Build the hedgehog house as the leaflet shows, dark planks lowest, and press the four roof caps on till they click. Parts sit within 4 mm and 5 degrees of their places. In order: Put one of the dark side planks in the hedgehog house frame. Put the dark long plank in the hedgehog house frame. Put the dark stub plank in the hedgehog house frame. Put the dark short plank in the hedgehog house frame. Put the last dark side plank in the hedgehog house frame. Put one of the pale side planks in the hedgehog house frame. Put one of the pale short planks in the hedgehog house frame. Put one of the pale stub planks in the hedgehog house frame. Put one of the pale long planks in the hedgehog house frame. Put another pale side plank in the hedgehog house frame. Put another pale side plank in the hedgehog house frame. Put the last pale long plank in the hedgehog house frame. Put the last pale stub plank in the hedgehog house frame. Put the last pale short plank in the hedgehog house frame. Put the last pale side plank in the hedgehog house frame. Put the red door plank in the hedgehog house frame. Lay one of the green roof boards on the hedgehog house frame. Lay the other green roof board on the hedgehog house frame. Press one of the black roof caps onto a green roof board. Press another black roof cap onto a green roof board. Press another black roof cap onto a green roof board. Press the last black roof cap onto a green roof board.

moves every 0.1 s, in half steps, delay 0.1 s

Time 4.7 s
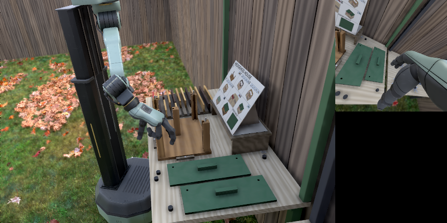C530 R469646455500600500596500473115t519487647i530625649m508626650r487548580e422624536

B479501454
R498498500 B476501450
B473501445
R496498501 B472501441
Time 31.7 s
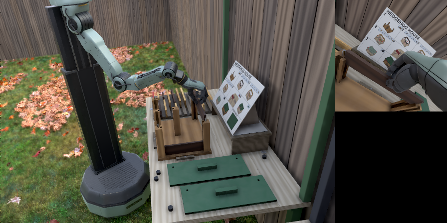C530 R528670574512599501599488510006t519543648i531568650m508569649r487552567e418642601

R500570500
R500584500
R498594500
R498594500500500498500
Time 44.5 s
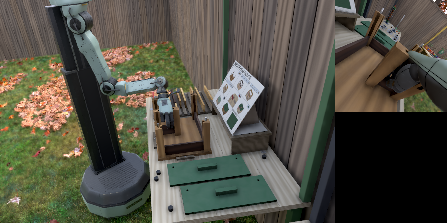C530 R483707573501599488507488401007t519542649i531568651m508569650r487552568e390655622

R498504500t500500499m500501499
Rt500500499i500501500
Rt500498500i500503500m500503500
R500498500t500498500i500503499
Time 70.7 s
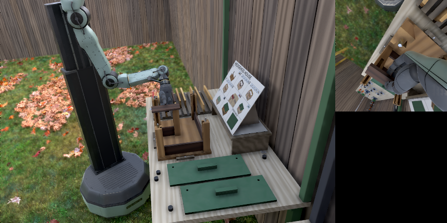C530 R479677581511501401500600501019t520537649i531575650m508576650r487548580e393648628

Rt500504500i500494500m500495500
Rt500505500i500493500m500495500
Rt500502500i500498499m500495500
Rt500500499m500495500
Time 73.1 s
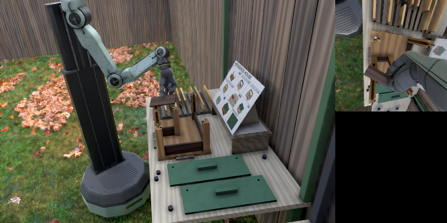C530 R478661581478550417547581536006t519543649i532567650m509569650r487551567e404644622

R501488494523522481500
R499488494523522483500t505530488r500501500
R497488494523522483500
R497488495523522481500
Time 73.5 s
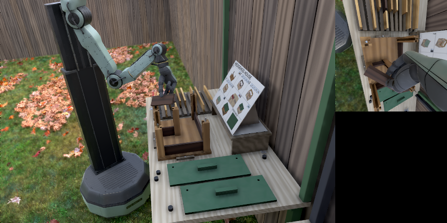C530 R478659580474568431564565540006t519543649i532567650m509568650r487551567e405643618

R499488496525520481500
R499486494525520481500
R497488494523522481500
R497490494523522481500
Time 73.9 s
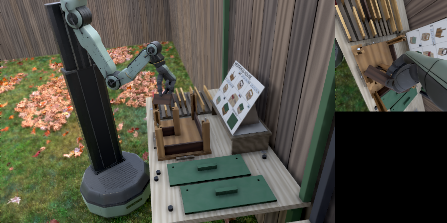C530 R478657580476585452581545538006t520543649i532567650m509568650r487552567e403644613

R497488494523522481500
R495488493523522481500
R495490493523520481500
R497490494523522481500
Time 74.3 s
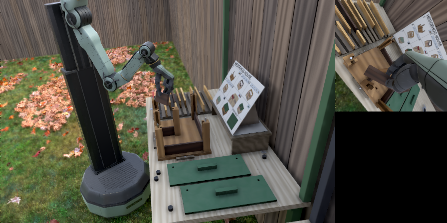C530 R477655579483595472592525530006t520543649i532567650m509568650r487552567e399645610

R497490494523522481500
R495490493523520483500
R495492495523518483500
R497494495518516486500t506530488
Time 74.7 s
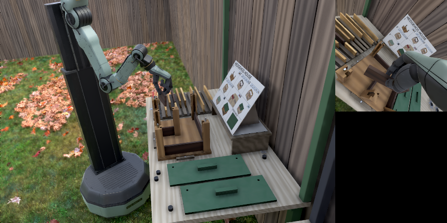C530 R477653579494599492598507518006t520543649i532567650m509568650r487552567e393646609

R496496497511512491500
R498498500507506495500
hold
hold
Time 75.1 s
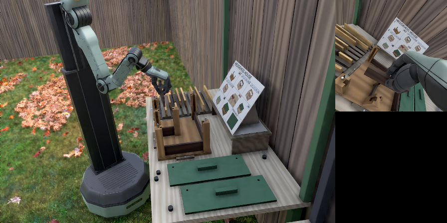C530 R476652579500600500599500511006t520543649i532567650m509568649r487552567e391647609

R495502477498500500500
R486502454
R481504431498502500500
R477504416496502499500
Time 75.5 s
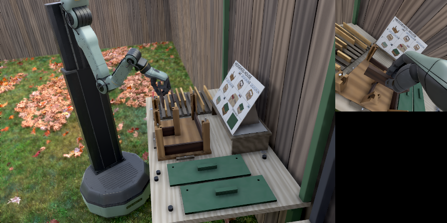C530 R475652574500600500599500511006t520543649i532567650m509568649r487552567e391647607

R476504414496502499500
R477504418496504499500
R481504435
R486502454496502499500
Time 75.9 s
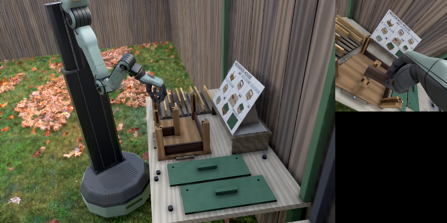C530 R469654553501600497600499508006t520543649i532567650m509568649r487552567e391645599

R493500477
hold
hold
R500500500
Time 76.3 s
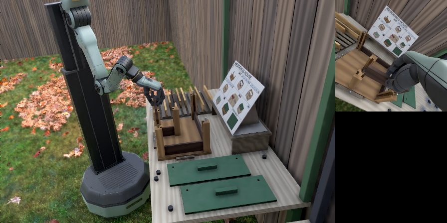C530 R468654548501600496600499508006t520543649i532567650m509568649r487552567e391644598

R500502500
R500514498
R500528498
R500534500
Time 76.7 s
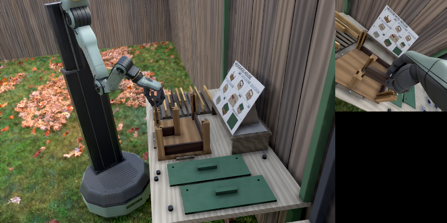C530 R468656548501600496600499508006t520543649i532567650m509568649r487552567e390645599

R500530500
R500524500
R500520502
R499514506
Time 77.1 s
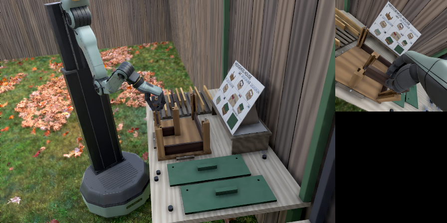C530 R468662548501600496600499508006t520543649i532567650m509568649r487552567e389646601

R499508506502500500500
R500508500506500501500
R501512494510500501500
R501514492512500502500
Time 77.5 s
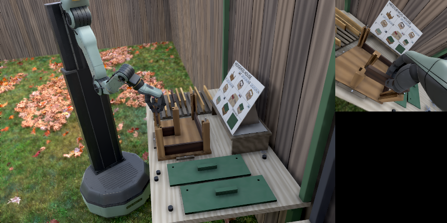C530 R468665549501600499600499508006t520543649i532567650m509568649r487552567e388646600

R499516494510500501500
R499520496
R501522496
R500514500
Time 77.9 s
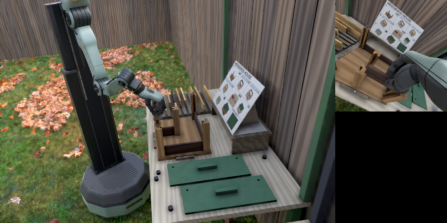C530 R468669547500600505600500508006t520543649i532567650m509568649r487552567e389645599

hold
hold
hold
R500522500
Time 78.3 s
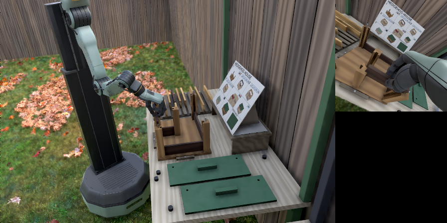C530 R468670547500600504600500508006t520543649i532567650m509568649r487552567e388645600

R500548500
R500570500
R500584498
R500592500
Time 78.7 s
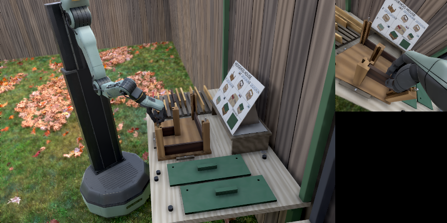C530 R468685547500600505600500508006t521543649i532567650m509568649r487552567e386647602

R500594500
R500588500
R500578500t505523491i496487495m498489495
R500558500t502508498i499496499m499496499
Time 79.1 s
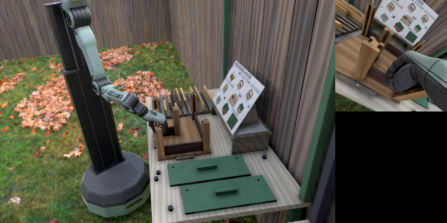C530 R468703547499600505600500508006t521543649i532567650m509568649r487552567e385647604

R500536500t500499500i501500500m501500500
R500518500i501500500m501501500
Ri500501500
Rt500500499m500501500
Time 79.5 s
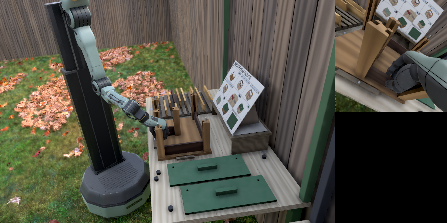C530 R468710547500600504600500508010t520540649i532569651m509570650r487552567e385647604

Rt500498499i499503499m500503499
Rt500497499i500504499m500504499
R500496500t500497500i500503500m500503500
R500478500t500500501i500503500m499501501r500498504
R500456500i499501500r500499506
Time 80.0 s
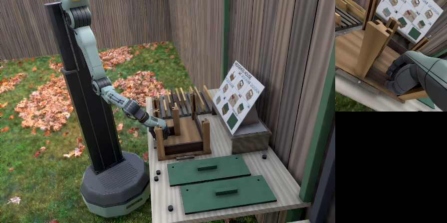C530 R468709547500600504600500508017t520537648i532573650m509574649r487552567e385647604

R500430502t499502500r500499508
R501408508r500499507
R503400521r500499506
R504400533i500499500r500499504
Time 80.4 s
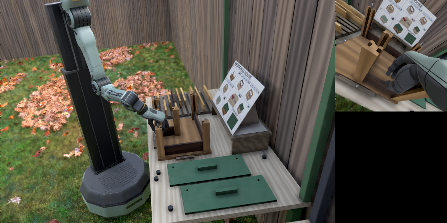C530 R469692549500600504600499508015t519539648i531574650m508573650r487549577e384647605

R506402545502500498500
R508410558502498498500
R511436578500498498500
R513466597
